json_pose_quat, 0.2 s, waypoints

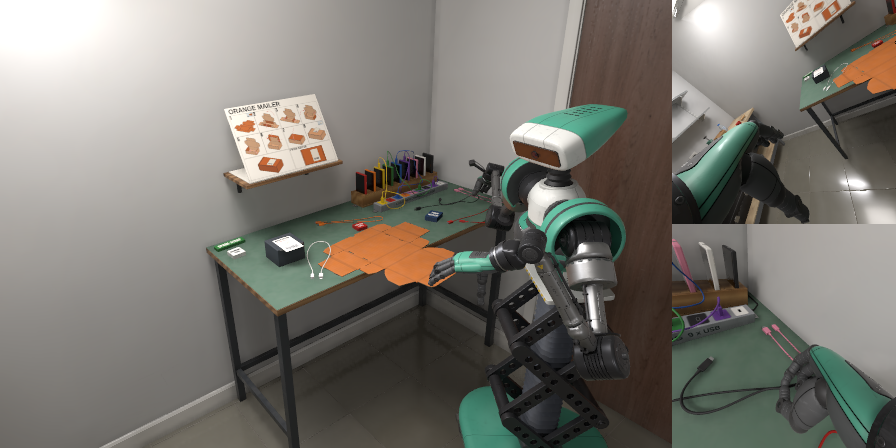R 76 -851 896, 39 -12 -91, -30 -95 0, 0, tips 17 41 107, 19 53 109, 7 45 63, -10 43 56, -21 42 51. L 370 341 1129, 24 -13 -96, -84 46 -27, 96, tips 15 12 123, 21 -106 124, 4 -106 125, -13 -107 122, -28 -104 102. Base. Camera 586 1335 1763, 6 -91 -42, -100 -5 -4
{"right": {"position": [0.076, -0.851, 0.896], "rotation": [0.030, 0.966, -0.148, 0.208], "gripper": 0.000, "thumb": [0.017, 0.041, 0.107], "index": [0.019, 0.053, 0.109], "middle": [0.007, 0.045, 0.063], "ring": [-0.010, 0.043, 0.056], "little": [-0.021, 0.042, 0.051]}, "left": {"position": [0.370, 0.341, 1.129], "rotation": [0.069, -0.505, 0.852, -0.118], "gripper": 0.096, "thumb": [0.015, 0.012, 0.123], "index": [0.021, -0.106, 0.124], "middle": [0.004, -0.106, 0.125], "ring": [-0.013, -0.107, 0.122], "little": [-0.028, -0.104, 0.102]}, "base": [0.000, 0.000, 0.000]}

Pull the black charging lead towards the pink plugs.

{"right": {"position": [0.057, -0.848, 0.869], "rotation": [0.029, 0.966, -0.157, 0.205], "thumb": [0.018, 0.046, 0.104], "index": [0.020, 0.048, 0.105], "middle": [0.007, 0.045, 0.064]}}
